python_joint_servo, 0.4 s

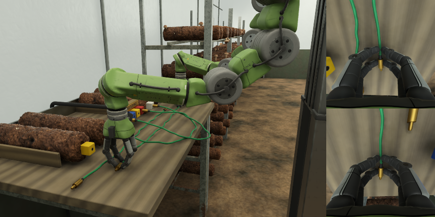R joints 25 13 19 69 137 128 110, 504 -384 15, 1 4 -100, 100 0 1, 0, tips 18 -7 148, 18 9 148, -18 12 147, -18 -12 146. L joints 19 -1 42 58 140 123 119, 500 330 15, 1 -4 -100, -100 0 -1, 2, tips 18 7 148, 18 -10 148, -18 -12 147, -18 13 146. Torso joints 790. Base. Camera 127 979 400, 32 -91 -28, -94 -33 -3
right.servo_j([0.436, 0.231, 0.337, 1.206, 2.386, 2.231, 1.922])
right.gripper.move(0.000)
right.move_thumb(0.018, -0.007, 0.148)
right.move_index(0.018, 0.009, 0.148)
right.move_middle(-0.018, 0.012, 0.147)
right.move_ring(-0.018, -0.012, 0.146)
left.servo_j([0.327, -0.020, 0.739, 1.005, 2.439, 2.143, 2.078])
left.gripper.move(0.002)
left.move_thumb(0.018, 0.007, 0.148)
left.move_index(0.018, -0.010, 0.148)
left.move_middle(-0.018, -0.012, 0.147)
left.move_ring(-0.018, 0.013, 0.146)
torso.move(0.790)
base.move(0.000, 0.000, 0.000)

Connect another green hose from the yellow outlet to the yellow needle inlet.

right.servo_j([0.433, 0.216, 0.368, 1.218, 2.345, 2.289, 1.886])
right.move_thumb(0.018, 0.037, 0.110)
right.move_index(0.018, -0.047, 0.090)
right.move_middle(-0.018, -0.042, 0.096)
right.move_ring(-0.018, 0.041, 0.096)
left.servo_j([0.325, -0.036, 0.761, 1.012, 2.418, 2.173, 2.062])
left.gripper.move(0.000)
left.move_thumb(0.018, -0.037, 0.111)
left.move_index(0.018, 0.046, 0.091)
left.move_middle(-0.018, 0.042, 0.095)
left.move_ring(-0.018, -0.040, 0.097)
